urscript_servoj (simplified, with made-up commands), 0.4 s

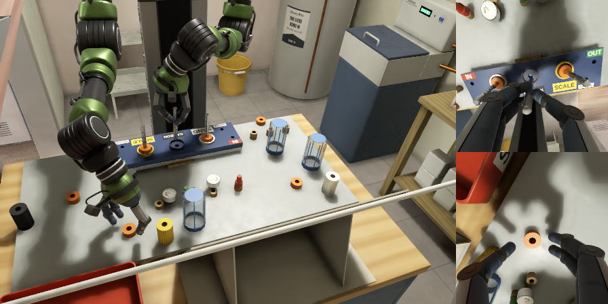R joints 6 32 58 33 -66 121, 700 -231 51, 0 0 -100, -70 -71 1, 52, tips 0 -35 145, 12 34 147, -12 34 147. L joints -32 13 103 37 -98 122, 446 -83 147, 0 1 -100, -20 -98 -1, 0, tips 0 8 145, 12 -9 147, -12 -4 146. Torso joints 734. Base. Camera 1239 -172 722, -72 23 -66, 26 96 5
right: servoj([0.1039, 0.5532, 1.0117, 0.5768, -1.1523, 2.1151])
right: rq_move(150)
right: set_thumb([0.000, -0.035, 0.145])
right: set_index([0.012, 0.034, 0.147])
right: set_middle([-0.012, 0.034, 0.147])
left: servoj([-0.5601, 0.2228, 1.7941, 0.6443, -1.7024, 2.1238])
left: rq_move(255)
left: set_thumb([0.000, 0.008, 0.145])
left: set_index([0.012, -0.009, 0.147])
left: set_middle([-0.012, -0.004, 0.146])
set_torso([0.734])
set_base([0.000, 0.000, 0.0000])

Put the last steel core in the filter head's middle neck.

right: rq_move(149)
left: servoj([-0.5577, 0.2138, 1.7909, 0.6477, -1.6877, 2.1121])
left: set_thumb([0.000, 0.005, 0.144])
left: set_index([0.012, -0.005, 0.145])
left: set_middle([-0.012, -0.002, 0.146])
